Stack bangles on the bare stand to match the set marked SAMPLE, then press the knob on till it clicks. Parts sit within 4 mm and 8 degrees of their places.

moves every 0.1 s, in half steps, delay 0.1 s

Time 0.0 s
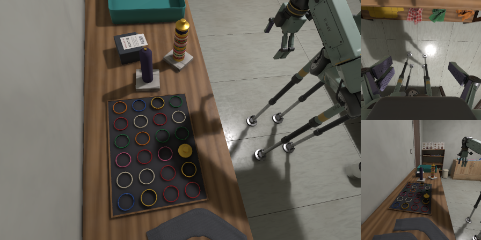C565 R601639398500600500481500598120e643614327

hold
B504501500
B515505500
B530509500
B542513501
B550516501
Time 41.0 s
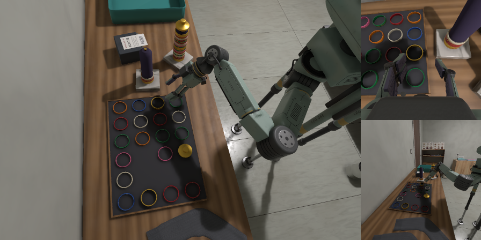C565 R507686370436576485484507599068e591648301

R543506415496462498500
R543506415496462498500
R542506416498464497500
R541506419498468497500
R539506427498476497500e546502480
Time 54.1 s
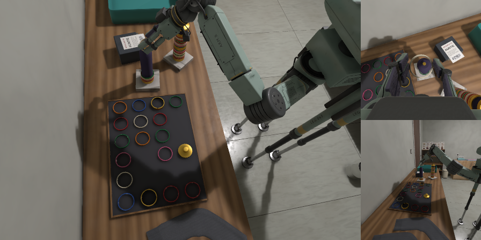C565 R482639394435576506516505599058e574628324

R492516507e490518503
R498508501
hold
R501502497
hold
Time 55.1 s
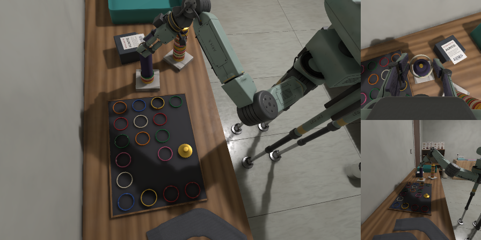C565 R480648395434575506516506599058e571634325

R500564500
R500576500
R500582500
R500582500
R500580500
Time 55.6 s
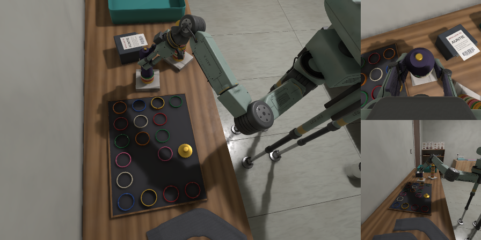C565 R480668395435575507515505599058e571642321

R500572500
R500554500
R500530500
R501516502
R500510500500500500510
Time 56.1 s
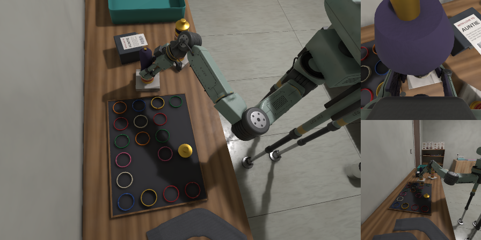C565 R480682396434575507516505599058e571650318

hold
hold
hold
hold
hold
R524496498
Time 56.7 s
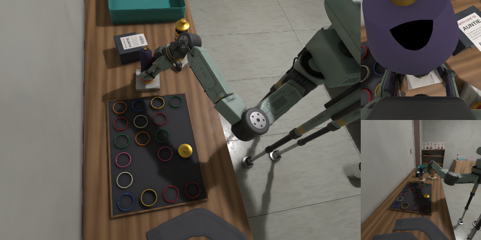C565 R480683395434575507515505599068e571650318

R547492494
R566486487
R570486478499498498500
R548494452497488499500
R522502425497478499500
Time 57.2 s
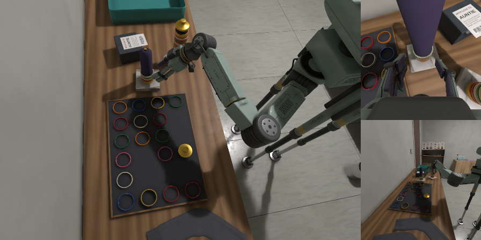C565 R494680391434575505514505599068e578648311

R498508411499468498500
R479510408497464499500
R467514411496462498500e499498498
R460514415496462498500e488500507
R451514419496462498500e482500513
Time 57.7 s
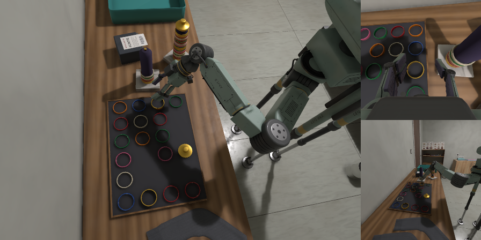C565 R490683367437576483482507598068e584647306

R443514429497464499500
R431514436497462499500
R422514445497464499500
R421512451496468498500
R426510455497476499500
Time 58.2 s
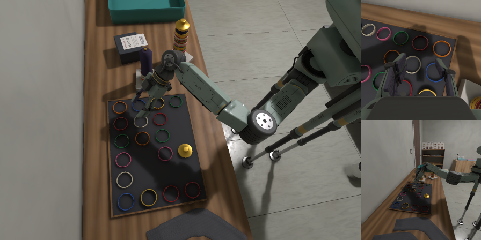C565 R472687349448576461451510586068e575647314

R446504466498486501500
R467500479
R481498490
R491500496
hold
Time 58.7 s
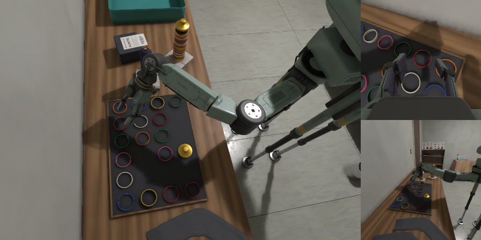C565 R461688342453576456443511581068e568647323

hold
hold
R498500501
hold
R494506497
R485514490
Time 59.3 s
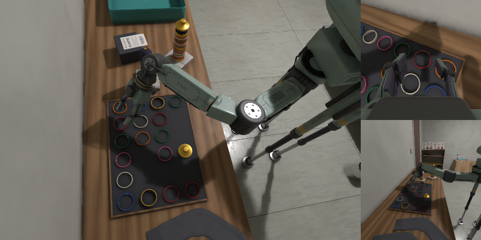C565 R460688342452576456443511581068e567647323

R479524484
R475534480
R478536485
R490530494e495522503
R499522498e497516499
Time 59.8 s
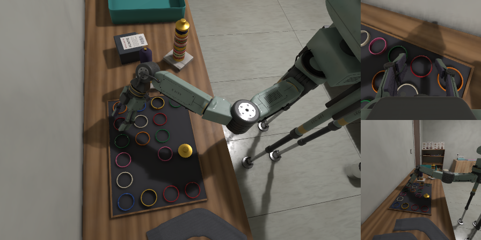C565 R455696339452576456443511581068e565651326

R502512499e499508498
R500506500e502508496
Re498502501
hold
hold
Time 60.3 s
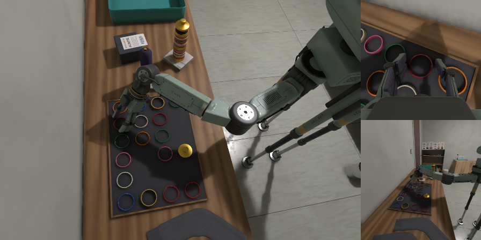C565 R455698338452576456443511581068e565654325

R500500500500500500488
hold
hold
R500500500
hold
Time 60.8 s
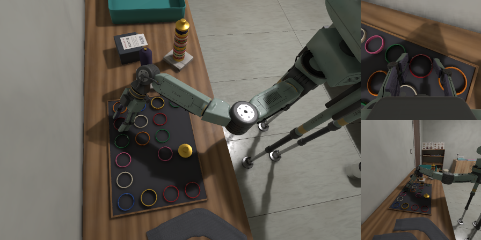C565 R455698338452576456443511581059e565654325

hold
R500502500500500500497
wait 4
R501478502
R501452506
R508426523501506502500
R517414541501514502500
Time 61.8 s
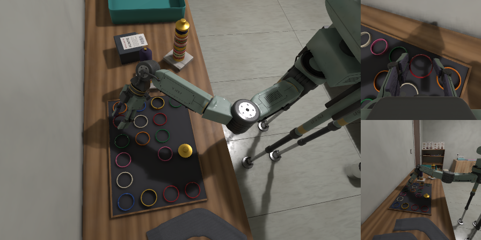C565 R455691340452576456443511582059e565651326

R525408555503524501500e519462485
R528414565503532501500
R528420569503536501500
R531422574503538501500
R532424576503538501500
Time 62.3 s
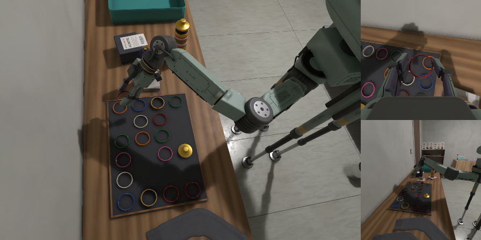C565 R463668356441576472467509594059e570641322

R530422577503538501500
R531424574503538501500
R532426576503538501500
R532430581503536501500e499484510
R533438582503532501500e493488516
